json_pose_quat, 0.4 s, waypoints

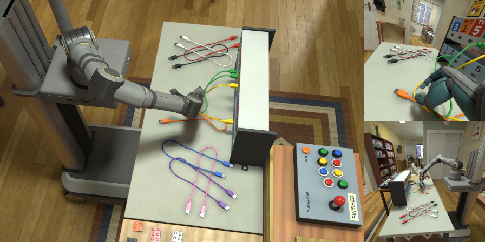R 429 14 60, -39 32 -87, 63 78 0, 7, tips 13 25 103, 14 52 104, 6 37 61. Base. Camera 491 -824 1262, -6 51 -86, 99 12 0
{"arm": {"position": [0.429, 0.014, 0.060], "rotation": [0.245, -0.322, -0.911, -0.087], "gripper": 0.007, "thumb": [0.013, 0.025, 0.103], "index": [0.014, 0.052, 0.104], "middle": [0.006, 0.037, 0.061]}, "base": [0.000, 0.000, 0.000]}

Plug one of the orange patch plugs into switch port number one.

{"arm": {"position": [0.398, 0.037, 0.014], "rotation": [0.241, -0.324, -0.911, -0.085], "gripper": 0.012, "thumb": [0.013, 0.022, 0.105], "index": [0.013, 0.056, 0.106], "middle": [0.006, 0.037, 0.062]}}
